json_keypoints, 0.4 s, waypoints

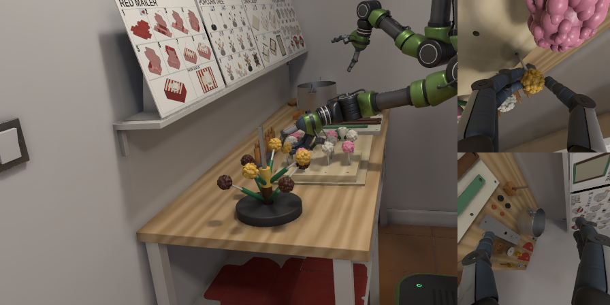R 458 -506 308, 68 -52 -52, 41 -31 86, 126, tips 0 -75 146, 12 74 147, -12 74 147. L 558 182 95, 74 -4 -67, 51 69 52, 32, tips 0 25 145, 12 -24 146, -12 -25 146. Base. Camera 191 1496 507, 38 -88 -29, -92 -36 -12
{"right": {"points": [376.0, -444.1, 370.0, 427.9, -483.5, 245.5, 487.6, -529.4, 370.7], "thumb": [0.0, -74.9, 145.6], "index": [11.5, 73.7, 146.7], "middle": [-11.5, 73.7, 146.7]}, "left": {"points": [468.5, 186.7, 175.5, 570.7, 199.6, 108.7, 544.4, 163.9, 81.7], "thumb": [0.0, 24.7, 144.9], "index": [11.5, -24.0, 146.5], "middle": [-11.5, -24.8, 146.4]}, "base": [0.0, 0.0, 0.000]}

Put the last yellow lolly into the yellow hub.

{"right": {"points": [376.1, -443.9, 369.9, 428.0, -483.4, 245.5, 487.7, -529.2, 370.7], "index": [11.5, 73.6, 146.8], "middle": [-11.5, 73.6, 146.8]}, "left": {"points": [468.6, 186.3, 206.0, 566.9, 193.8, 135.1, 548.6, 169.0, 116.4], "thumb": [0.0, 15.2, 142.4], "index": [11.5, -16.7, 144.5], "middle": [-11.5, -16.0, 144.3]}, "base": [0.0, 0.1, 0.000]}
